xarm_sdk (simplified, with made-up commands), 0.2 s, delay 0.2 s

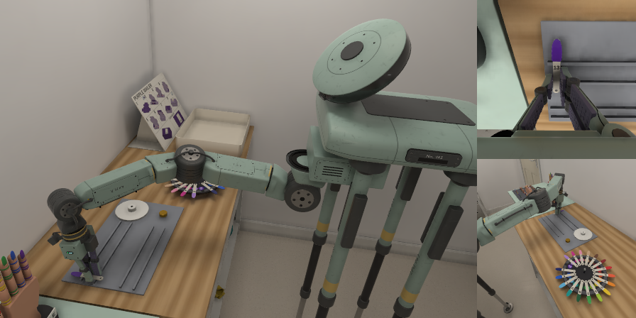R 816 264 30, -14 0 -99, -3 -100 0, 12. Base. Camera 358 928 853, 7 -86 -50, -99 -12 7
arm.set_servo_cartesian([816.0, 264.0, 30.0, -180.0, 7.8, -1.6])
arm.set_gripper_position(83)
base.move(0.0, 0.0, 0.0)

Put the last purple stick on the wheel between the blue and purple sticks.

arm.set_servo_cartesian([814.3, 261.0, 47.1, -180.0, 7.8, -0.6])
arm.set_gripper_position(68)
base.move(-0.1, -0.2, 0.0)
